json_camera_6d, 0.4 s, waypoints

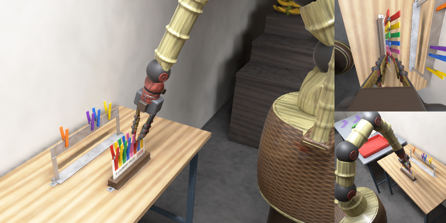R -109 78 1261, -29 77 57, -82 -50 27, 25. Camera 819, 3 -89 -46
{"arm": {"position": [-0.109, 0.078, 1.261], "rotation": [-0.492, 0.392, -0.777, -0.822, -0.503, 0.266], "gripper": 0.025}}

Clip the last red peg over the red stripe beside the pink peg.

{"arm": {"position": [-0.110, 0.077, 1.261], "rotation": [-0.492, 0.392, -0.777, -0.820, -0.508, 0.263], "gripper": 0.064}}
